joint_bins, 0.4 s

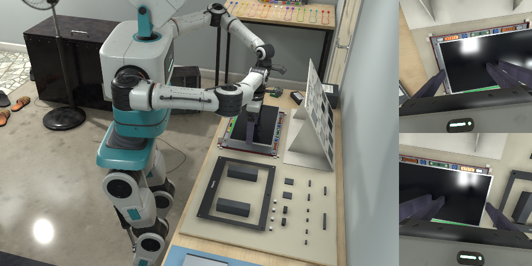R joints 89 4 -100 78 -88 77 -97, 466 51 79, 1 6 -100, -17 -98 -6, 128. L joints 97 44 -110 92 -82 72 -144, 497 228 80, -1 -7 -100, -17 -98 7, 128. Torso joints 389. Base. Camera 359 -1287 1003, -6 81 -58, 100 9 1

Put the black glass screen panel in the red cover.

118 114 123 110 123 121 125 255 117 131 125 121 122 119 119 255 128 128 128 128
